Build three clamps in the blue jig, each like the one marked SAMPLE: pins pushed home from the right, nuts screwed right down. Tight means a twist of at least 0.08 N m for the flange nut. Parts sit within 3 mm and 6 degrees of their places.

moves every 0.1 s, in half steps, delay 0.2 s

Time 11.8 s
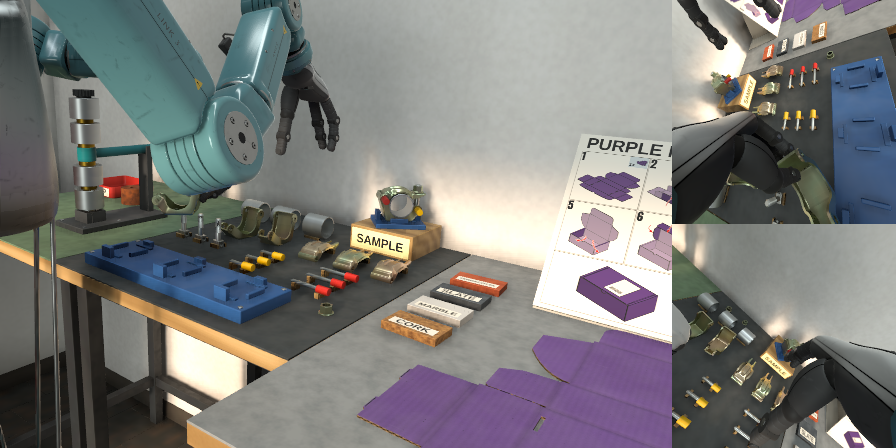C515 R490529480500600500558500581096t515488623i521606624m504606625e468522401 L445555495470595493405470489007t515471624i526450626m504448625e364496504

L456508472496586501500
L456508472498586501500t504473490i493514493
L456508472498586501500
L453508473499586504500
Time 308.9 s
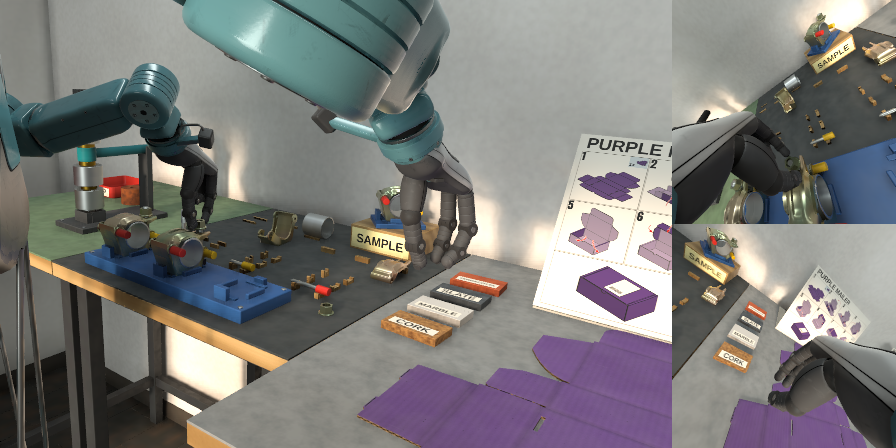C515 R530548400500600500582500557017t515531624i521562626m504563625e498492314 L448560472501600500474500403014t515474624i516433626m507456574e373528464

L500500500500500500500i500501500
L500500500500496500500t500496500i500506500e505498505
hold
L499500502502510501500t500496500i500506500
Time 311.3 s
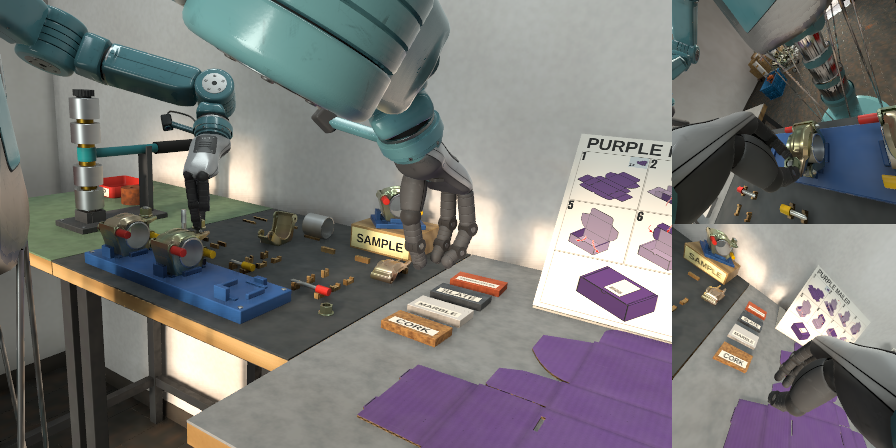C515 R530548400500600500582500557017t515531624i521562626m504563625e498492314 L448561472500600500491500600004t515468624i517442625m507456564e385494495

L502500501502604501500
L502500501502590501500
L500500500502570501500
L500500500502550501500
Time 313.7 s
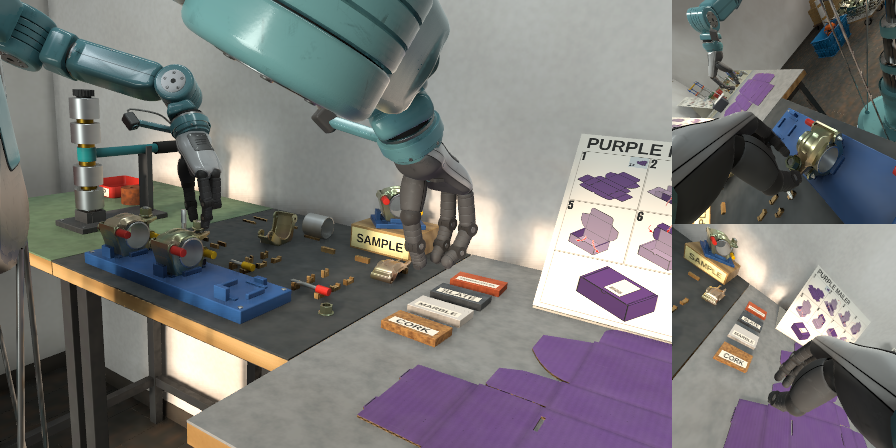C515 R530548400500600500582500557017t515531624i521562626m504563625e498492314 L448560473499600501430498571014t515474624i515432626m506457572e366492500

L501500498500400500500e458580448
L501500502500392500500
L501500502502386499500
L501500502502384499500
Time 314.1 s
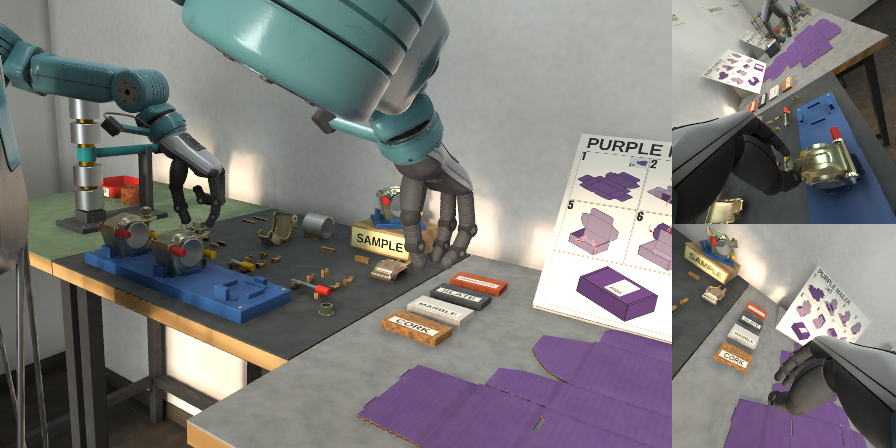C515 R530548400500600500582500557017t515531624i521562626m504563625e498492314 L448560472499600500401499511014t515474624i515432626m506457574e355503493

L500500500502384501500
L501500498502386501500
L501504498502398501500
L499506498501416502500
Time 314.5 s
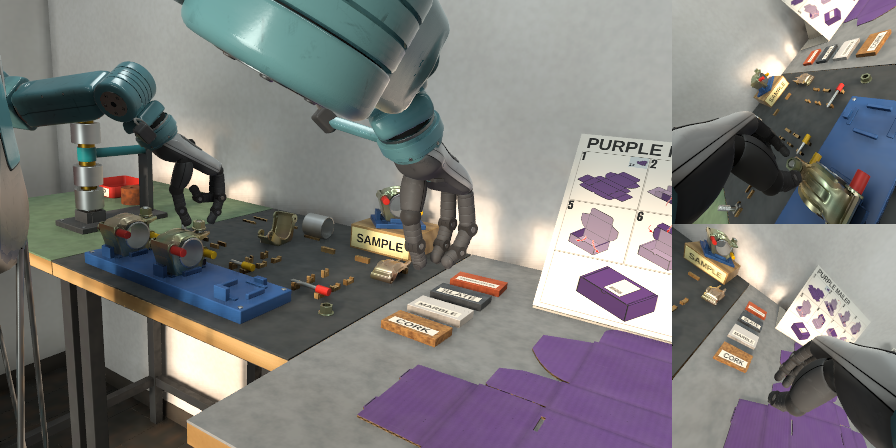C515 R530548400500600500582500557017t515531624i521562626m504563625e498492314 L448560472500600500418500442014t515474624i515432626m506457574e360519478

L499506498501436502500e555520454
L501504496501456502500
L501502496499476502500
L501502498
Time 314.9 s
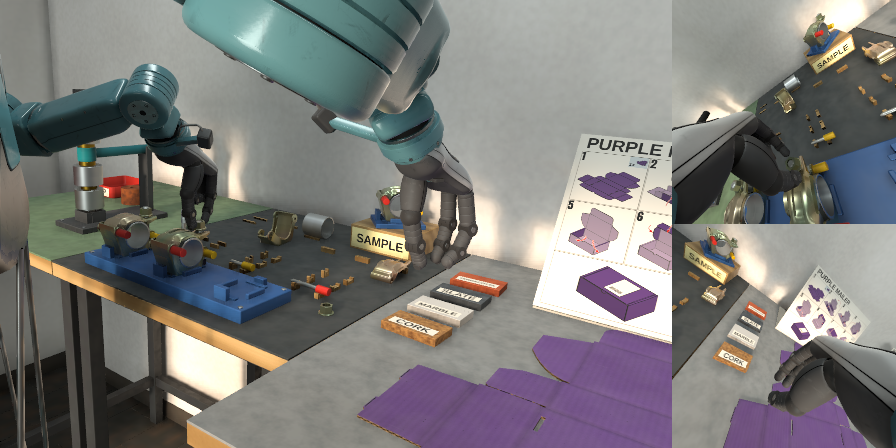C515 R530548400500600500582500557017t515531624i521562626m504563625e498492314 L448560472501600500474500404014t515474624i515432626m506457574e372528464

hold
hold
hold
L500500500500494500500t500496500i500506500
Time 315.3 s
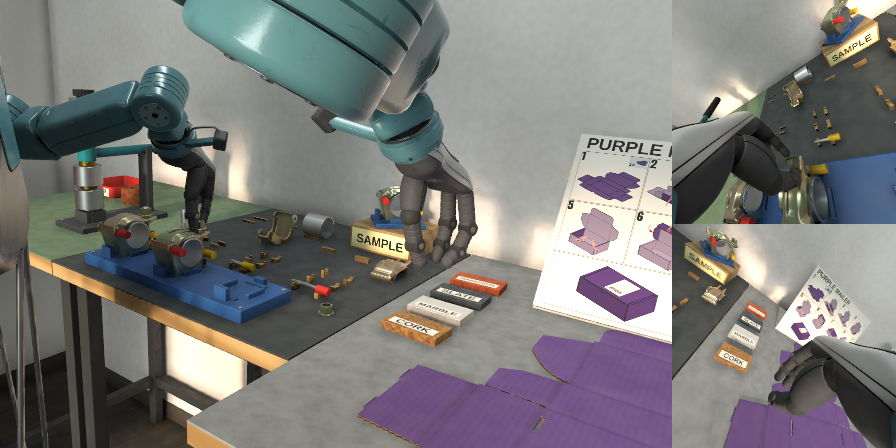C515 R530548400500600500582500557017t515531624i521562626m504563625e498492314 L448561472500600500489500401014t515474624i515432626m506457574e375528462

L500500500500490500500
L500500500500506500500i500506500
L499500502500528500500t500497501i500506500
L498500501500548500500t500497501i500506500
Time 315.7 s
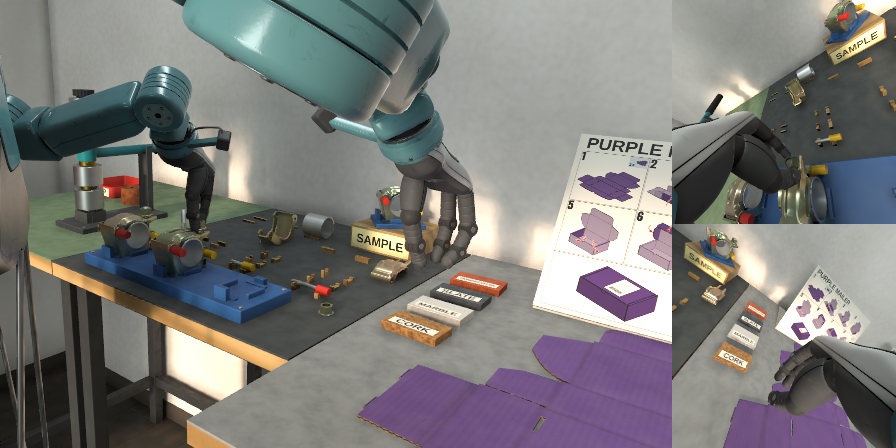C515 R530548400500600500582500557017t515531624i521562626m504563625e498492314 L448561472500600500492500400008t515470624i516437626m506457574e376528461

L498500499500566500500t500496500i500502499
L500502500500586500500t500495498i501507498e434464570
L500502500500598500500t501489496i502512495m500500497
L500500500498606499500t501485495i503518494
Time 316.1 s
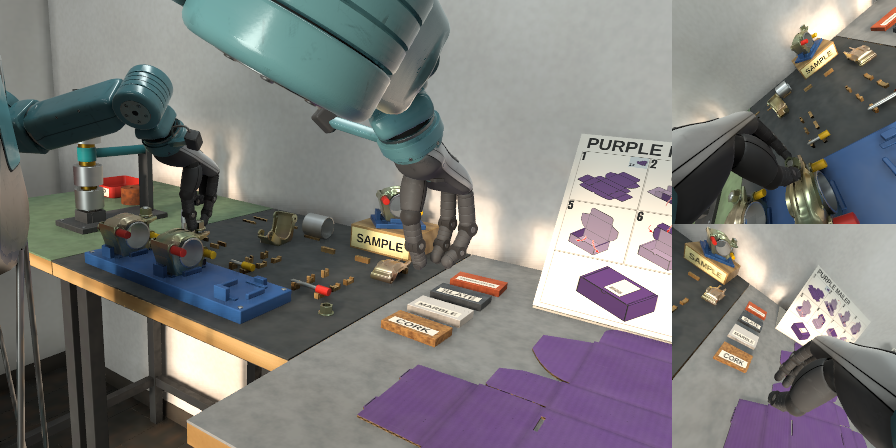C515 R530548400500600500582500557017t515531624i521562626m504563625e498492314 L448561472500600500454500411006t515469625i515440626m506457574e369526468

L500500500498608499500t501485495i503516494m500500497
L500500500498608499500t501484495i503516494m500500497
L498500499498606501500m500500497
L499500502498602501500m500500497e511422561
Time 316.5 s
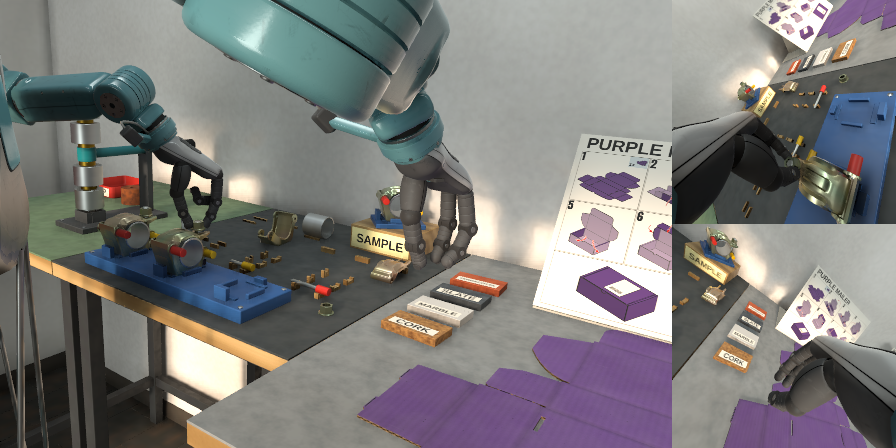C515 R530548400500600500582500557017t515531624i521562626m504563625e498492314 L448561472499600501405500468004t515468624i516442625m506457571e356514484

L499500502498596499500e533418556
L499500504498592499500m500500497e548424546
L500500506500588500500
L501500504500592500500
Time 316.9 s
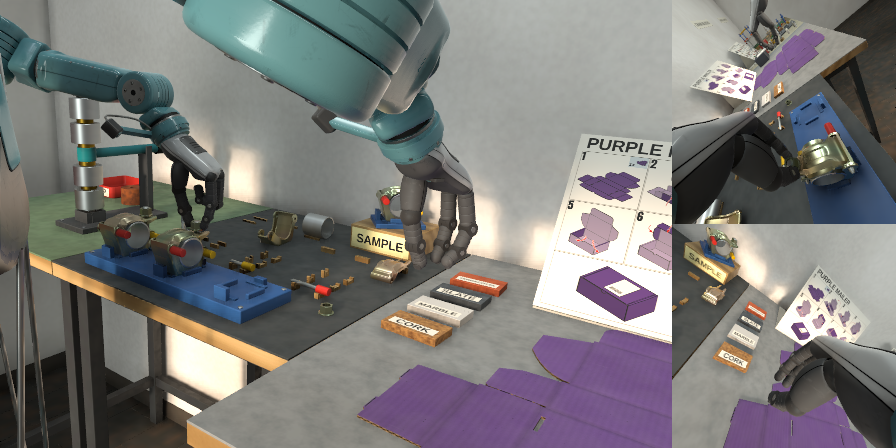C515 R530548400500600500582500557017t515531624i521562626m504563625e498492314 L448561471499600501405499532004t515468624i516442625m507456568e358498496

L499500502499600502500m500500497
L502500501499606502500
L502500501499608502500e600500482
L502500501500608500500t502485495m500499499
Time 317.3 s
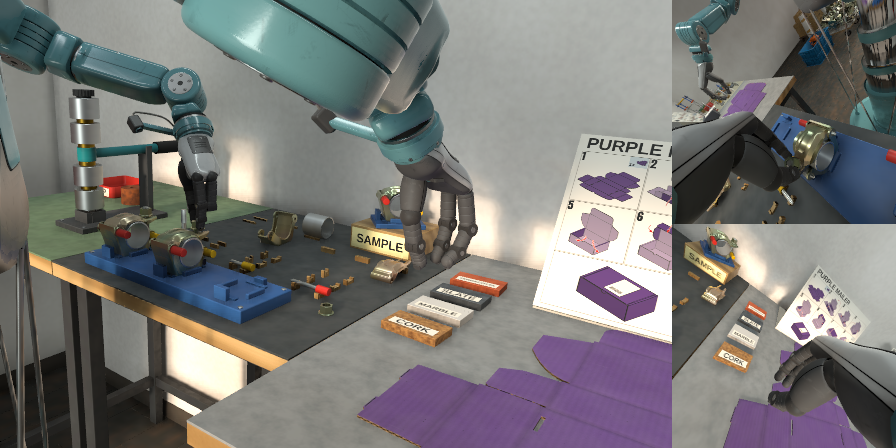C515 R530548400500600500582500557017t515531624i521562626m504563625e498492314 L448561472500600501455499589004t515468624i516441625m507456565e370494499

L502500501500608500500
L500500500500608500500
L500500500502608501500e587484460
L500500500502602501500
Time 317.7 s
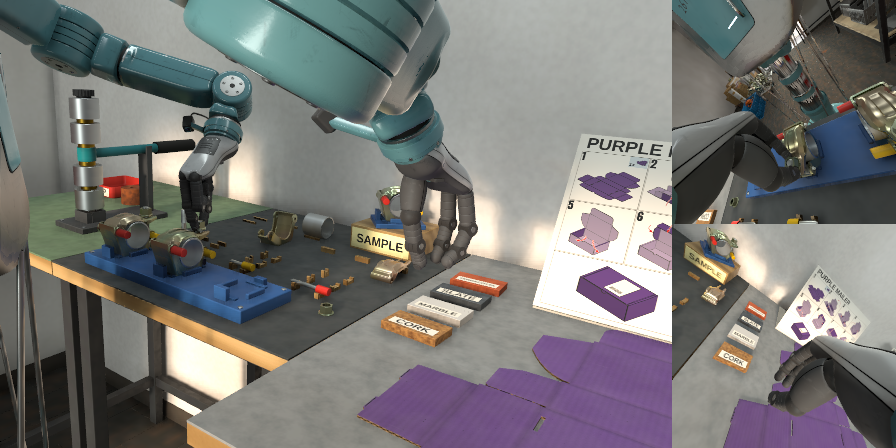C515 R530548400500600500582500557017t515531624i521562626m504563625e498492314 L448561472500600499531500595004t515468624i516442625m507455563e390494494

L500500500502590501500
L500500500502572501500
L502500501502554501500
L502500501500536500500
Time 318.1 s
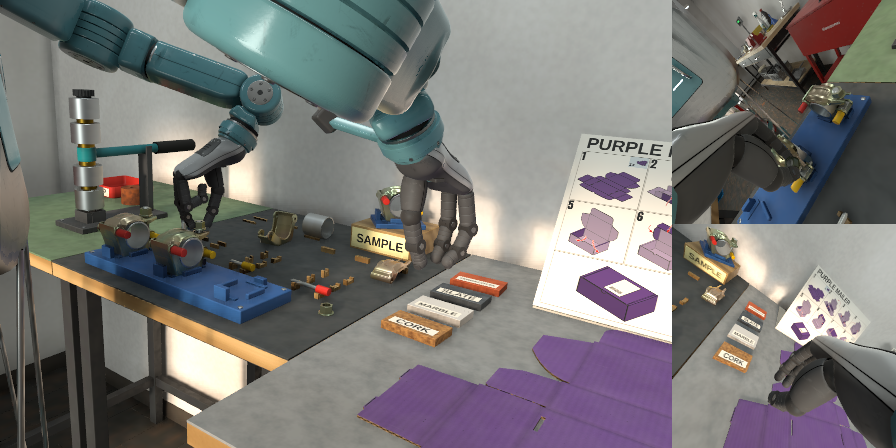C515 R530548400500600500582500557017t515531624i521562626m504563625e498492314 L448561472500600500585500553004t515468624i516442625m507455563e405491486

hold
L500500500500504500500
hold
hold
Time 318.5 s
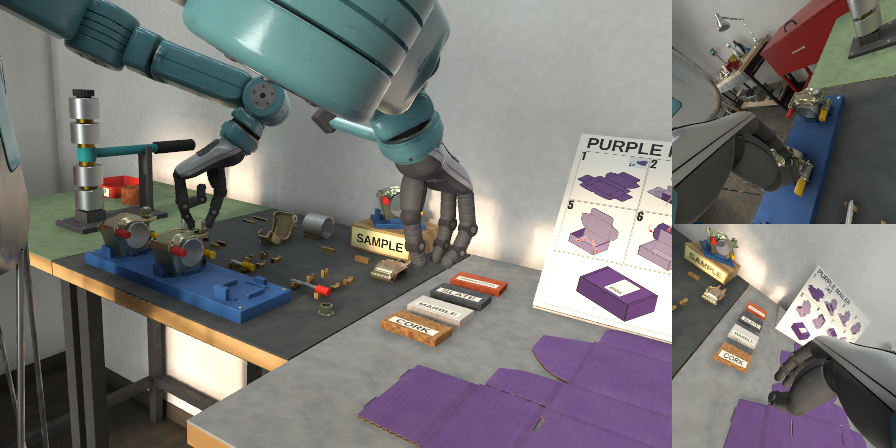C515 R530548400500600500582500557017t515531624i521562626m504563625e498492314 L448561472500600500594500533004t515468624i516442625m507455563e408490484

L500498500500494500500t501490497i501509497
L500496500501486498500t500498500i500502500
L500494500501476498500t500501500i500499500
L500494500500464500500t500502500i500499500
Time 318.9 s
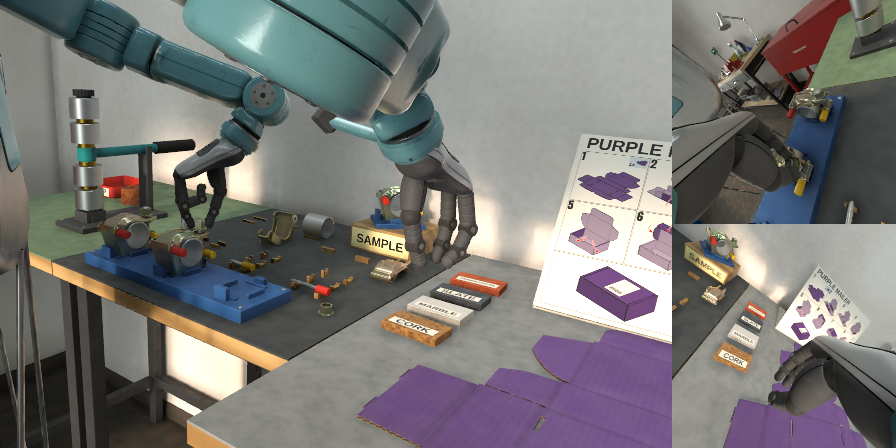C515 R530548400500600500582500557017t515531624i521562626m504563625e498492314 L448561472499600500593500536005t515468624i516441625m507455563e408490484

L500496500500446500500i500498499e480500515
L500498500500428500500t501502500i500498500
L500500500500410500500t500505500i499493500m500500502
L498502499500396500500t500504500m500503504
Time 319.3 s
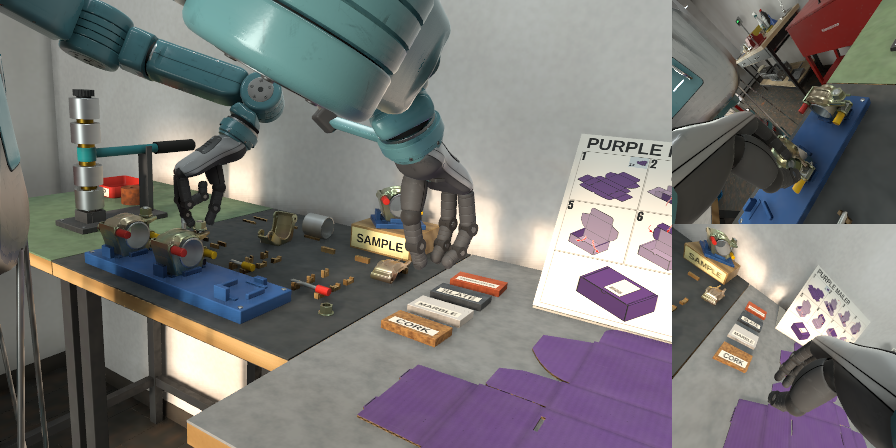C515 R530548400500600500582500557017t515531624i521562626m504563625e498492314 L448560472500600501577500563008t515471624i516439625m507455563e405491486

L498500499500388500500t500502500m500501507e410510543
L499498502501384498500m500500504
L499500502499384498500t500499500m500500503
L498500499499386498500m500500502e396496527
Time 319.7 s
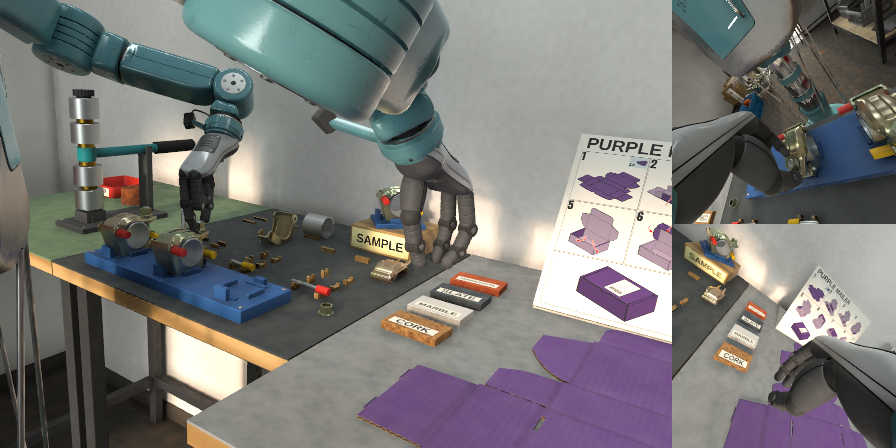C515 R530548400500600500582500557017t515531624i521562626m504563625e498492314 L448560472499600501512499599014t515474624i515433626m507457568e391493493

L498500499499394498500
L499500498499404498500m500500502
L499500498498408499500m500500502e437502502
L499500496498410499500m500500502e442530485
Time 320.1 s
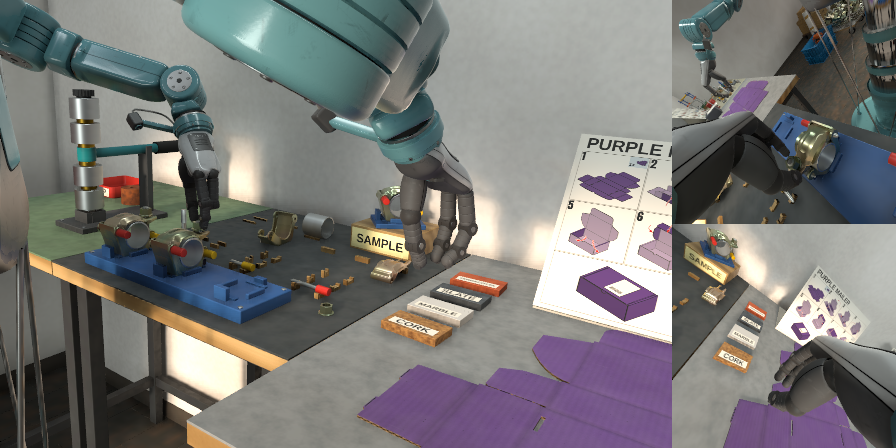C515 R530548400500600500582500557017t515531624i521562626m504563625e498492314 L448560472499600501444499583014t515474624i515432626m507457570e370492499

L501500496501408498500m499500502e444566461
L501500498501400498500e454592439
L499500502500392500500m500499502
L499500502500386500500m500499501e501588426
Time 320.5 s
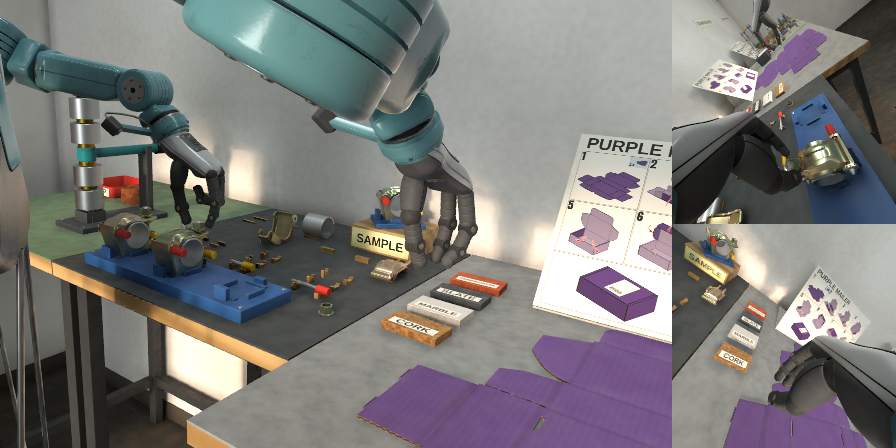C515 R530548400500600500582500557017t515531624i521562626m504563625e498492314 L448560472500600500402499522014t515474624i515432626m506457573e357499496

L501500502502384501500
L502500501502384501500
L500500500502384501500
L499504498502396501500
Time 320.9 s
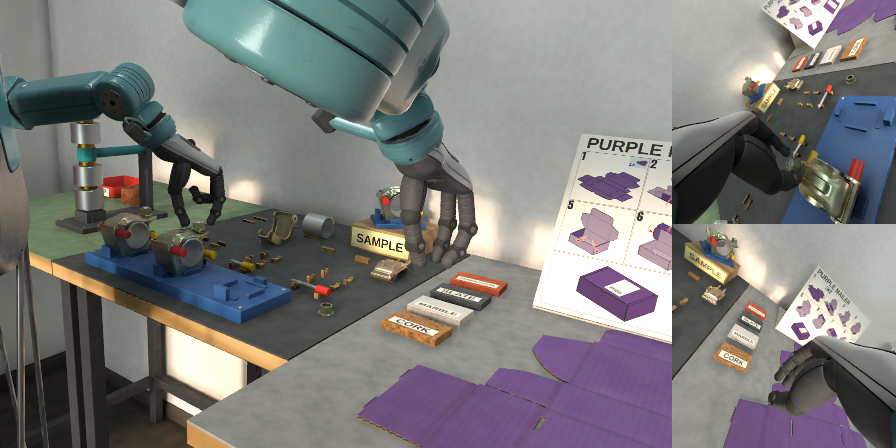C515 R530548400500600500582500557017t515531624i521562626m504563625e498492314 L448560472500600499417500444014t515474624i515432626m506457574e356517481

L499506496501414502500
L501506496501436502500e556516450
L501504496501454502500
L501504498501474502500
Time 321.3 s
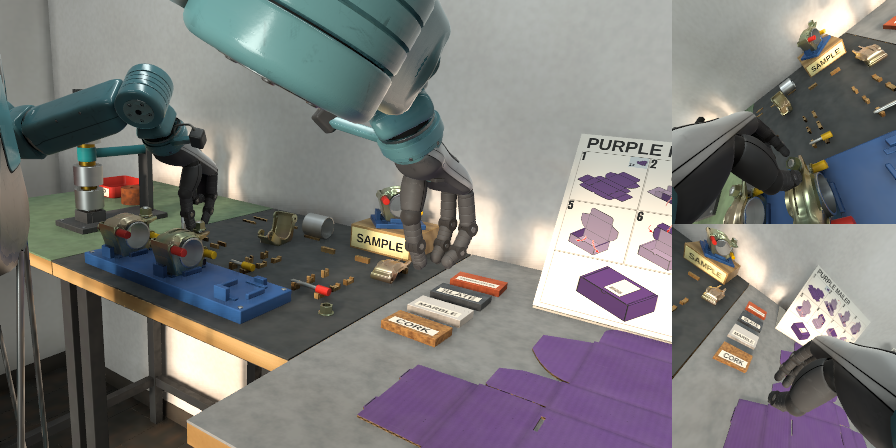C515 R530548400500600500582500557017t515531624i521562626m504563625e498492314 L448560472501600500473500404014t515474624i515432626m506457574e369529463

hold
Lt500501500
hold
hold
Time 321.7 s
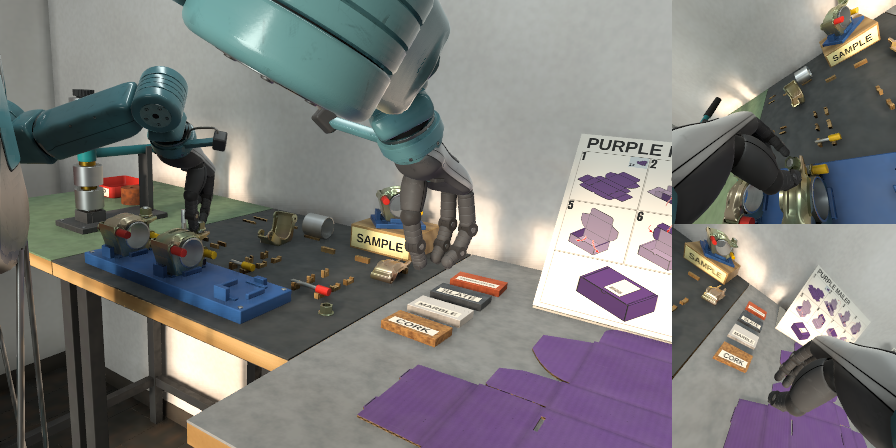C515 R530548400500600500582500557017t515531624i521562626m504563625e498492314 L448561472500600501489501401013t515473624i515432626m506457574e375530459

L500502500500494500500t500496501i500506500
L500502500500490500500
L500502500498506499500t500496500i500506500
L500500500498528499500t500494500i501507500
L498500501500552500500t500494500i501507500
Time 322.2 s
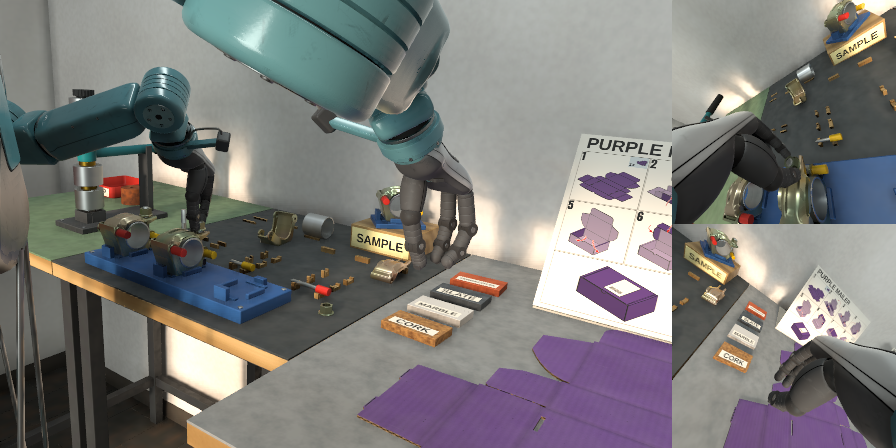C515 R530548400500600500582500557017t515531624i521562626m504563625e498492314 L448561472500600500492500400007t515469625i515437626m506457574e376530458

L500500500500570500500t500497499i501504499e444480558
L500502500500590500500t500492497i501510496m500500498
L500502500498604499500t501486495i502515494m500500497
L498502499498610499500t501484494i503516493m500500497
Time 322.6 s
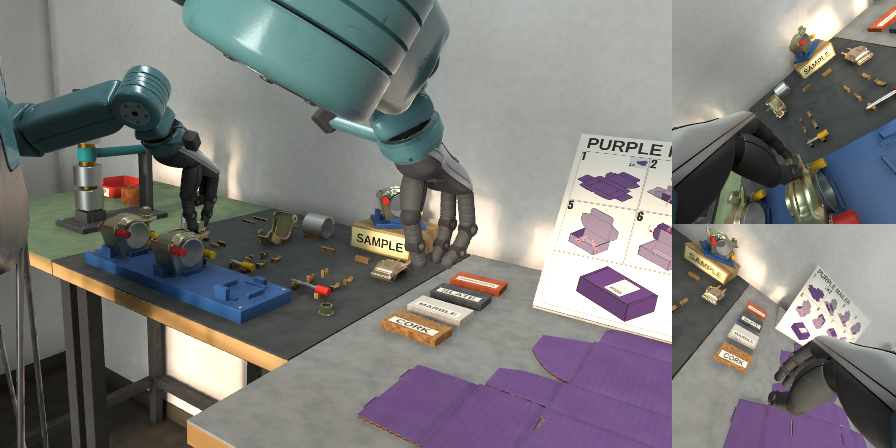C515 R530548400500600500582500557017t515531624i521562626m504563625e498492314 L448561472500600500452500412005t516468625i516439626m506456574e368528465

L498500499498612499500t501484495i503517494m500500497e450422588
L498500499498612499500m500500497
L500502500498608499500m500500497
L500500500498602499500e520416565
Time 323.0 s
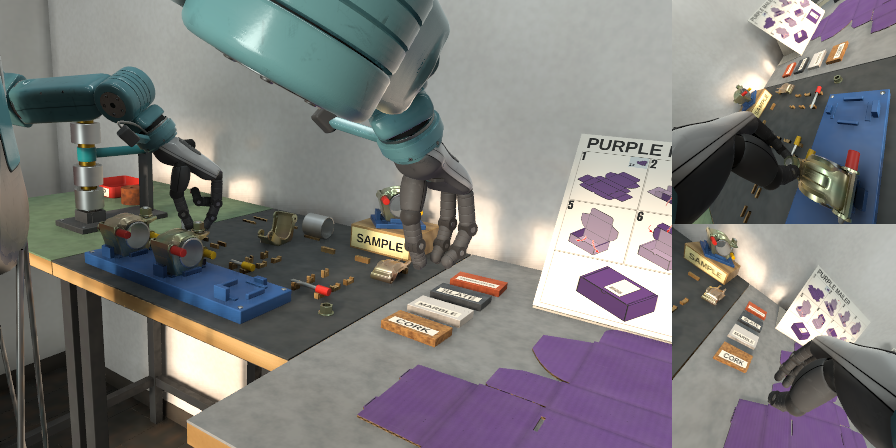C515 R530548400500600500582500557017t515531624i521562626m504563625e498492314 L448561472499600500404499474003t516466624i516440625m506456570e355515483

L499500502498598499500m500500497e542414560
L500502506498592499500e552436540
L500502506498590499500
L501500502498592499500m500500497
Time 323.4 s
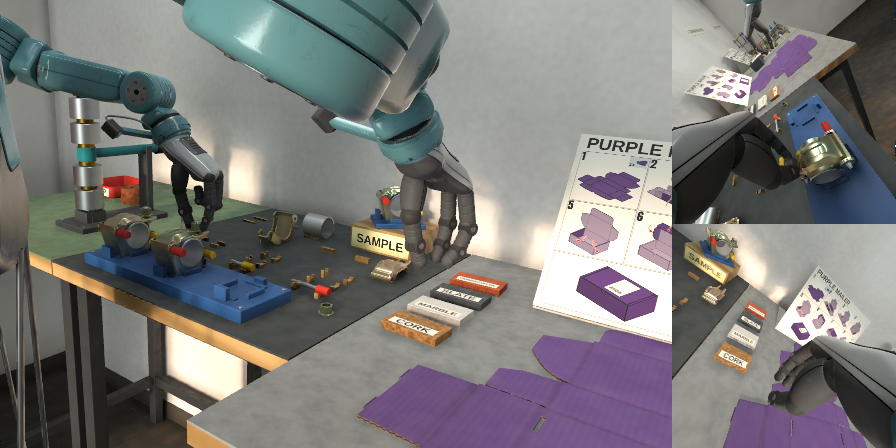C515 R530548400500600500582500557017t515531624i521562626m504563625e498492314 L448561471499600501407499538003t515467624i516440626m506456568e358498496

L501500498498600499500
L501500498500608500500
L502500499500612500500m500499498
L502500501500612500500
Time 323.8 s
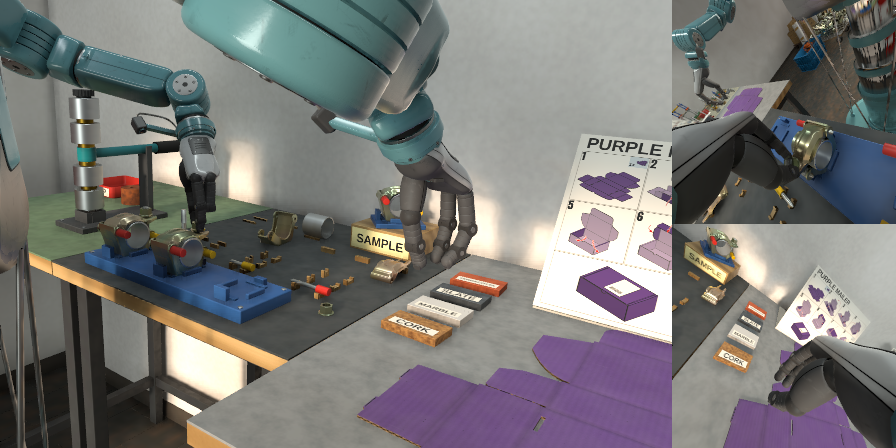C515 R530548400500600500582500557017t515531624i521562626m504563625e498492314 L448561472500600500452500587003t515467624i516440626m506456565e371495498

L500500500500598500500e592486472
L500500500502582501500
L500500500502562501500
L502500499502544501500
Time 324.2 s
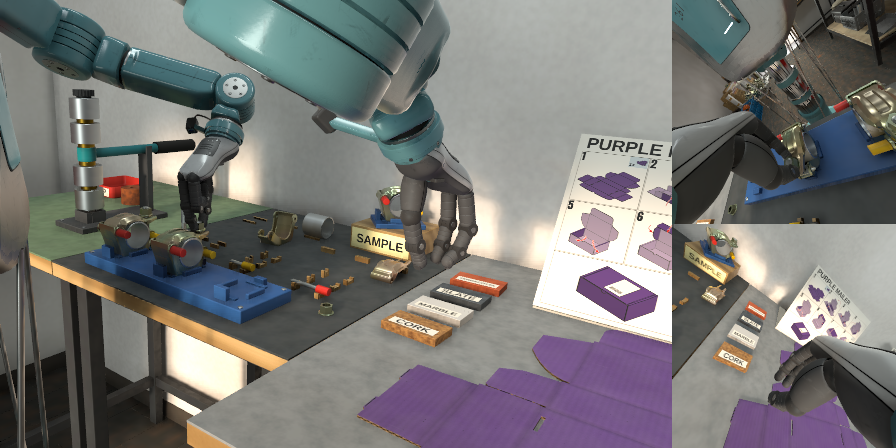C515 R530548400500600500582500557017t515531624i521562626m504563625e498492314 L448561472500600498527501596004t515467624i516440626m506455563e391495492

L502500501502524501500
L500500500
hold
hold
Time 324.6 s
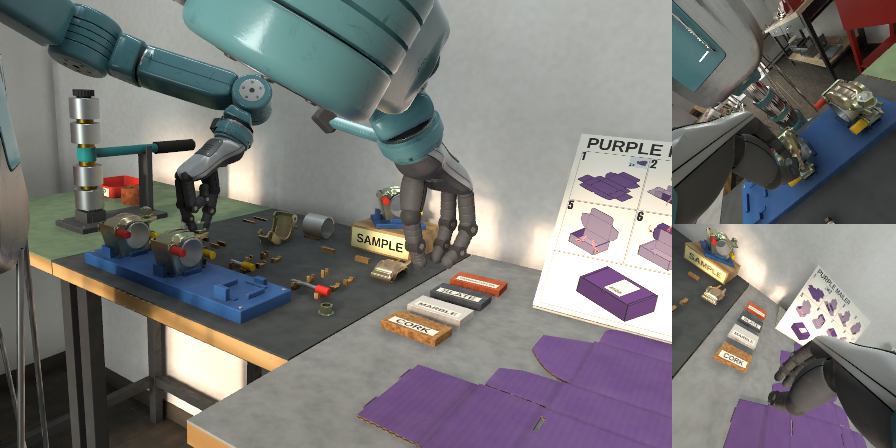C515 R530548400500600500582500557017t515531624i521562626m504563625e498492314 L448561472499600499558501582004t515467624i516440626m506455563e399493488

hold
L500500500500512500500t502476491i504524490
L500500500500526500500t503471488i505529487
L502500501501540498500t503470487i505529486
L500500500500550500500
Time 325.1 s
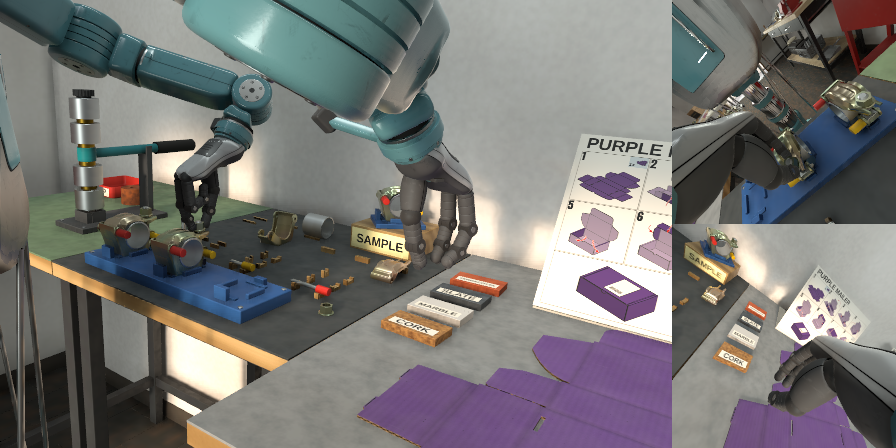C515 R530548400500600500582500557017t515531624i521562626m504563625e498492314 L448562472499600500560501580004t515467624i516440626m506455563e400493488

L500500500500556500500t504470487
L500500500500556500500
L500500500500546500500
L500500500500532500500
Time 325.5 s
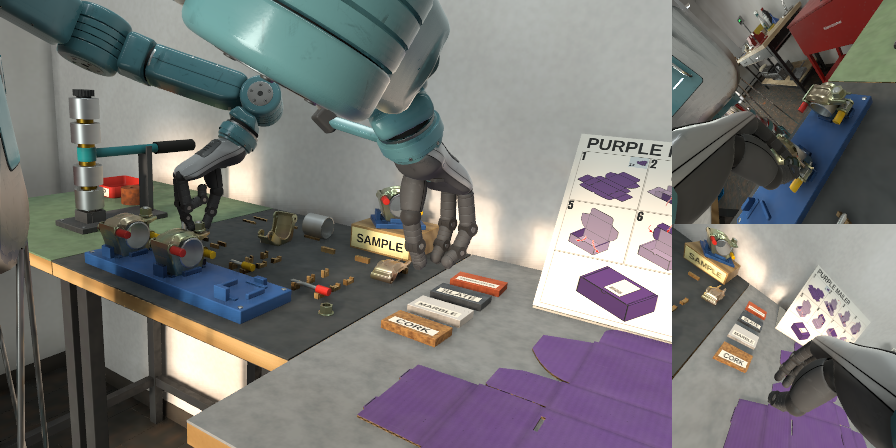C515 R530548400500600500582500557017t515531624i521562626m504563625e498492314 L448562472500600499584500555003t516466624i516441626m506455563e405492485

L500500500500518500500
Lt499471487i506529486
hold
hold
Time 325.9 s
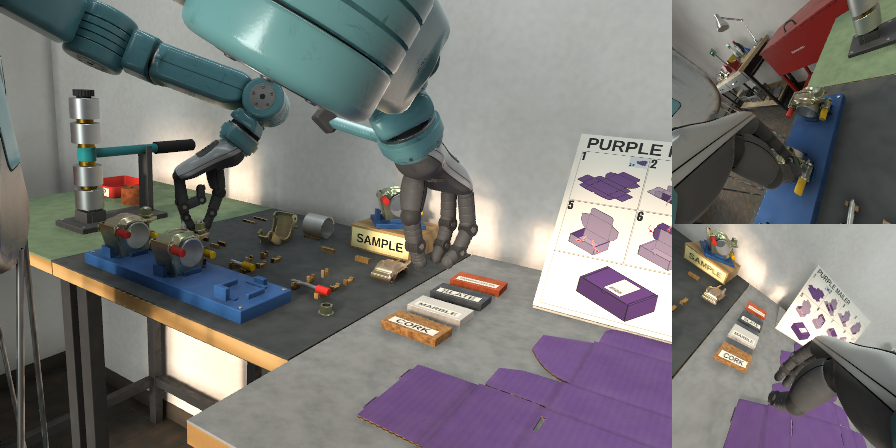C515 R530548400500600500582500557017t515531624i521562626m504563625e498492314 L448562472500600499595500532003t519466624i516441626m506455563e408492483

hold
hold
hold
Lt497471487
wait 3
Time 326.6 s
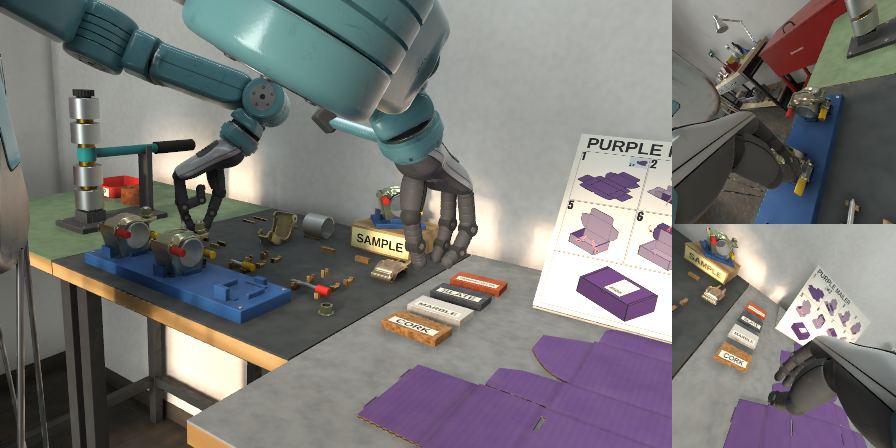C515 R530548400500600500582500557017t515531624i521562626m504563625e498492314 L448562472500600499595500532003t519466624i516441626m506455563e408492483

hold
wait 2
L500500500500510500500e506492502
L500500500500516500500e508486502
L500500500500514500500t497471487i506530485
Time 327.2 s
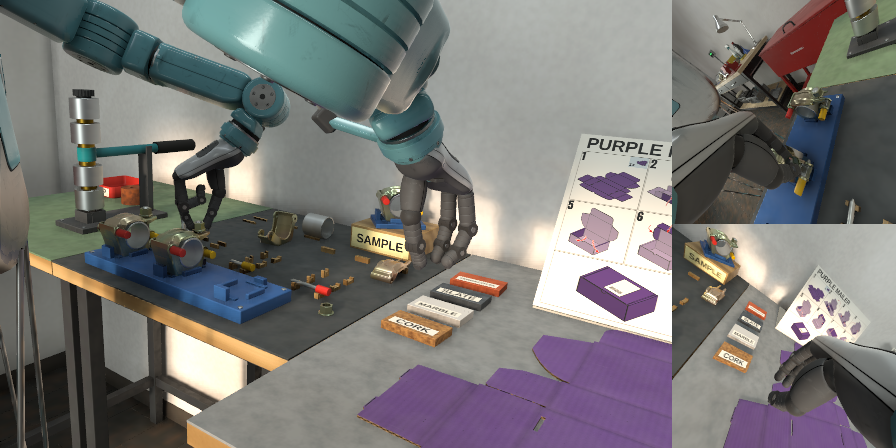C515 R530548400500600500582500557017t515531624i521562626m504563625e498492314 L448562472500600499595500532003t518466624i516441626m506455563e408492483

hold
hold
L502500501500494500500t497478491i504524490
L502498501500486500500t499492498i502508498
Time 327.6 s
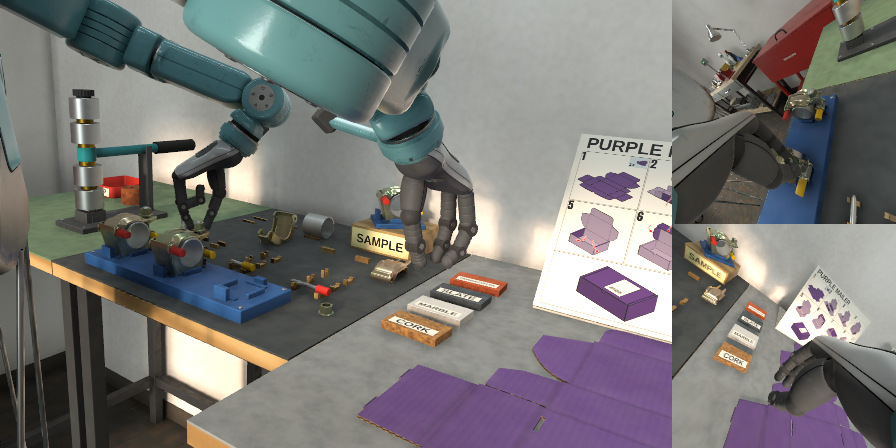C515 R530548400500600500582500557017t515531624i521562626m504563625e498492314 L448562472500600499597501524003t518466624i516441626m506455563e409490483

L502496501500478500500t500501500i499500500
L499494502502468501500t500501500i498499500
L500494500500452500500t500502499i499499499
L500498500500436500500i499498499
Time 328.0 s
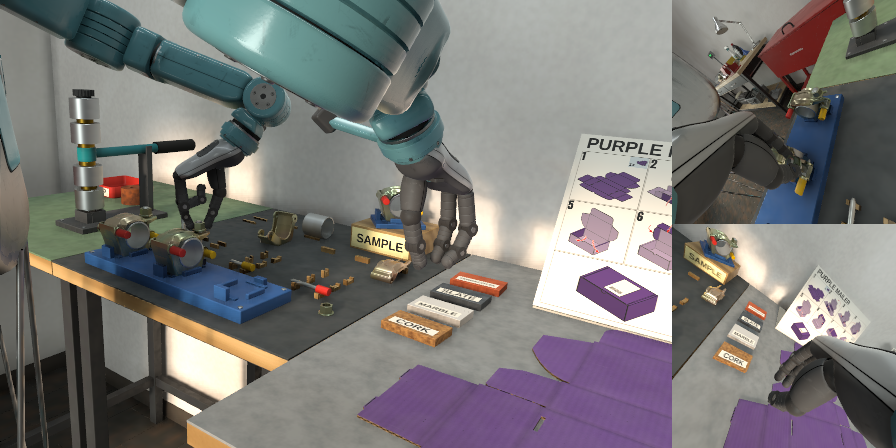C515 R530548400500600500582500557017t515531624i521562626m504563625e498492314 L448561472500600499594501533005t518467625i517439626m506455563e409490484

L500500500500416500500t500505500i499495499m500500502e458506528
L500500500500402500500t499507500i499493499
L500500500500396500500t498504500i500496500m500501507
L498500499500394500500m500503506
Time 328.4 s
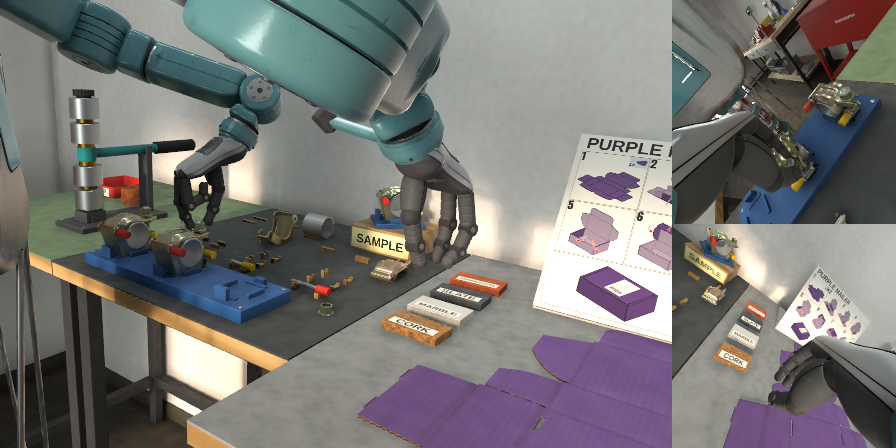C515 R530548400500600500582500557017t515531624i521562626m504563625e498492314 L448561472499600500576501565008t518469624i515437625m506455563e403492487

L498500501500394500500m500501507e404506537
L498500501501394498500m500500505
L500500500501396498500t499500500
L501500498499398498500m500500502
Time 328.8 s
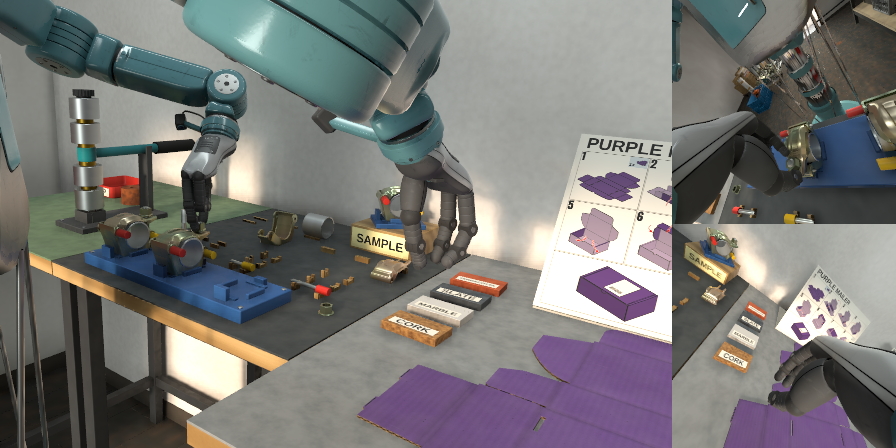C515 R530548400500600500582500557017t515531624i521562626m504563625e498492314 L448561472499600500500500600014t516474624i515432625m506457570e385494495

L501502498498408499500e429488513
L498506499498424499500m500500501
L498506499500442500500
L499504498500458500500
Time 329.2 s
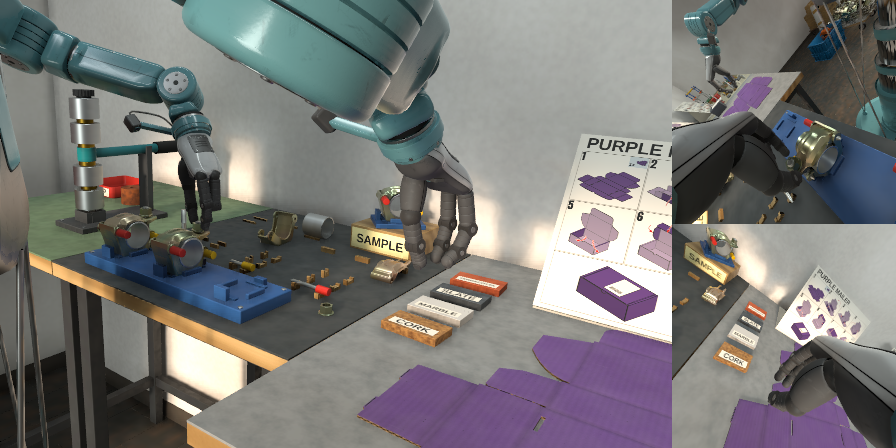C515 R530548400500600500582500557017t515531624i521562626m504563625e498492314 L448561472499600500433499574014t515474624i515432625m507457573e367493499

L501502498499478498500
L500500500
L500500500500500500500
hold
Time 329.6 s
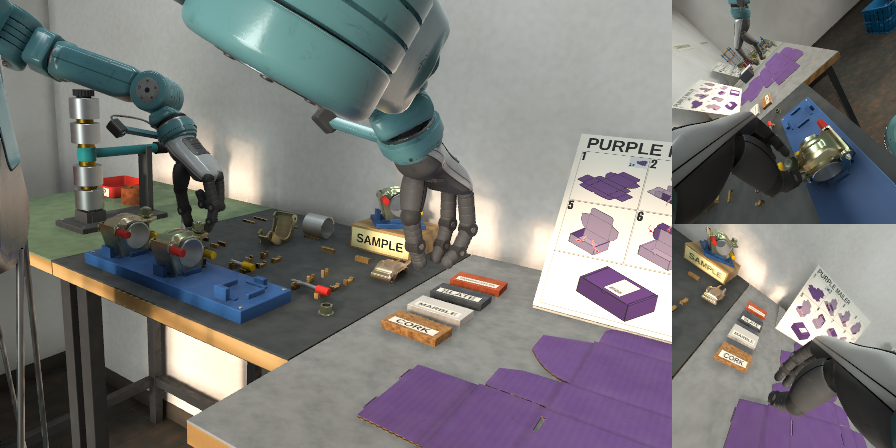C515 R530548400500600500582500557017t515531624i521562626m504563625e498492314 L448562472500600500413500550014t515474624i515432625m507457574e362492499

hold
L499498502500498500500
L498496501
L498498501500498500500
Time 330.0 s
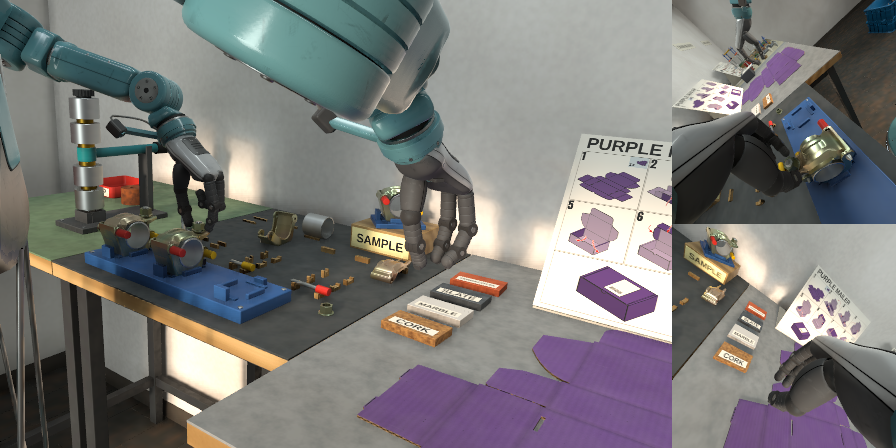C515 R530548400500600500582500557017t515531624i521562626m504563625e498492314 L448562472500600500413500550014t515474624i515432625m507457574e362492499

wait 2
Lt500498500i500503500
Lt500496500i500505500
Li500505500
Lt500497500i500505500
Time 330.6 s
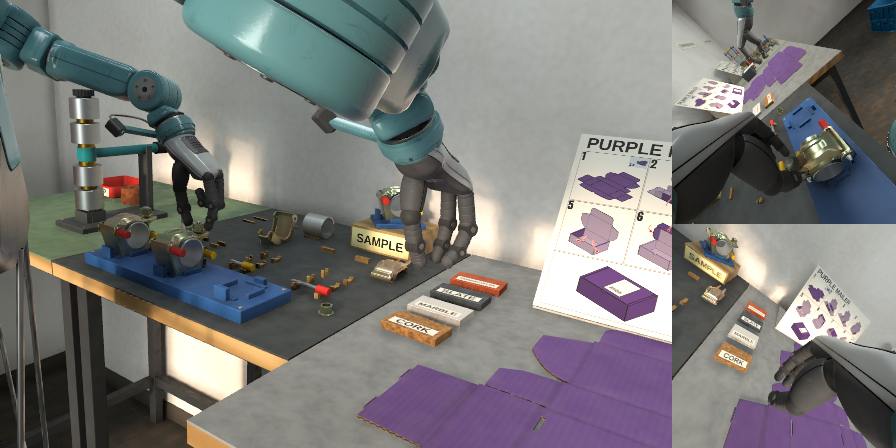C515 R530548400500600500582500557017t515531624i521562626m504563625e498492314 L448561472500600500413500548014t515474624i515432625m507457574e361492500

Lt500497500i500505500
Lt500497500i501505500
Lt500497501i500501500
L500500500t500501500i501502499
